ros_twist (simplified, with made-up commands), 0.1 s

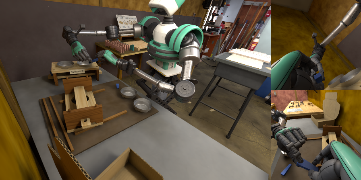R 543 -52 185, -59 22 -78, 23 97 10, 5, tips 16 30 124, 16 55 126, 6 44 66, -10 42 58, -22 41 53. L 497 -44 194, 67 -59 -46, -32 33 -89, 18, tips 15 -23 125, 15 -70 126, 6 -44 74, -10 -40 66, -22 -39 60. Base. Camera 680 763 502, -43 -72 -53, -89 45 11

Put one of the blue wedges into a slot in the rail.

right_twist: {linear: {x: 0.000, y: 0.000, z: 0.000}, angular: {x: 0.00, y: 0.00, z: 0.00}}
right_gripper: {position: 0.000}
right_thumb: {thumb_x: 0.000, thumb_y: 0.000, thumb_z: 0.000}
right_index: {index_x: 0.000, index_y: 0.000, index_z: 0.000}
right_middle: {middle_x: 0.000, middle_y: 0.000, middle_z: 0.000}
right_ring: {ring_x: 0.000, ring_y: 0.000, ring_z: 0.000}
right_little: {little_x: 0.000, little_y: 0.000, little_z: 0.000}
left_twist: {linear: {x: 0.000, y: 0.000, z: 0.000}, angular: {x: 0.00, y: 0.00, z: 0.00}}
left_gripper: {position: 0.011}
left_thumb: {thumb_x: -0.001, thumb_y: -0.081, thumb_z: 0.000}
left_index: {index_x: 0.002, index_y: 0.063, index_z: 0.000}
left_middle: {middle_x: 0.000, middle_y: 0.000, middle_z: 0.000}
left_ring: {ring_x: 0.000, ring_y: 0.000, ring_z: 0.000}
left_little: {little_x: 0.000, little_y: 0.000, little_z: 0.000}
cmd_vel: {linear: {x: 0.000, y: 0.000}, angular: {z: 0.00}}
